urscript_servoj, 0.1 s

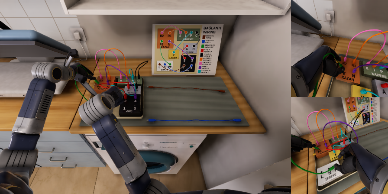R joints -72 45 27 83 -52 -79 89, 502 179 1014, 40 52 -76, 77 -64 -4, 12, tips 15 28 124, 15 66 125, 6 43 74, -10 41 66, -21 39 59. L joints 49 52 -49 85 42 -66 52, 648 278 1019, 32 -53 -79, -86 -50 -2, 12, tips 15 -28 124, 15 -66 126, 6 -44 74, -10 -40 66, -21 -39 60. Torso joints 595. Base. Head 0 48. Camera 112 2 1454, 67 0 -75, 0 -100 0
servoj([-1.2652, 0.7826, 0.4724, 1.4460, -0.9012, -1.3829, 1.5538]) # right
rq_move(223) # right
set_thumb([0.015, 0.028, 0.124]) # right
set_index([0.015, 0.066, 0.125]) # right
set_middle([0.006, 0.043, 0.074]) # right
set_ring([-0.010, 0.041, 0.066]) # right
set_little([-0.021, 0.039, 0.059]) # right
servoj([0.8467, 0.9132, -0.8506, 1.4756, 0.7276, -1.1438, 0.9088]) # left
rq_move(224) # left
set_thumb([0.015, -0.028, 0.124]) # left
set_index([0.015, -0.066, 0.126]) # left
set_middle([0.006, -0.044, 0.074]) # left
set_ring([-0.010, -0.040, 0.066]) # left
set_little([-0.021, -0.039, 0.060]) # left
set_torso([0.595])
set_base([0.000, 0.000, 0.0000])
set_head([0.0002, 0.8394])

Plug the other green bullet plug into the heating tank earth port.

servoj([-1.2642, 0.7930, 0.4692, 1.4586, -0.9026, -1.3995, 1.5375]) # right
rq_move(224) # right
set_thumb([0.015, 0.027, 0.124]) # right
set_middle([0.006, 0.044, 0.074]) # right
rq_move(223) # left
set_thumb([0.016, -0.028, 0.124]) # left
set_index([0.015, -0.066, 0.125]) # left
set_base([0.000, 0.000, -0.0001])
